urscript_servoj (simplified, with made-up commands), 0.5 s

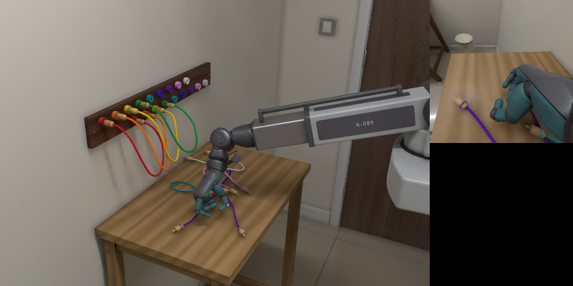R joints -14 75 133 36 -69 -41, 594 262 32, -43 12 -90, 59 79 -18, 13, tips 17 25 104, 17 70 105, 7 36 87, -8 32 78, -18 32 70. Torso joints 703. Base. Camera 149 1295 784, 36 -83 -42, -91 -40 1
servoj([-0.2391, 1.3105, 0.133, 0.6313, -1.2121, -0.7156])
rq_move(220)
set_thumb([0.017, 0.025, 0.104])
set_index([0.017, 0.070, 0.105])
set_middle([0.007, 0.036, 0.087])
set_ring([-0.008, 0.032, 0.078])
set_little([-0.018, 0.032, 0.070])
set_torso([0.703])
set_base([0.000, 0.000, 0.0000])

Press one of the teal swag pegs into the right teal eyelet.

servoj([-0.2357, 1.2986, 0.143, 0.6447, -1.2169, -0.7084])
set_thumb([0.017, 0.026, 0.104])
set_index([0.017, 0.071, 0.105])
set_ring([-0.008, 0.031, 0.077])
set_base([0.000, 0.000, 0.0001])
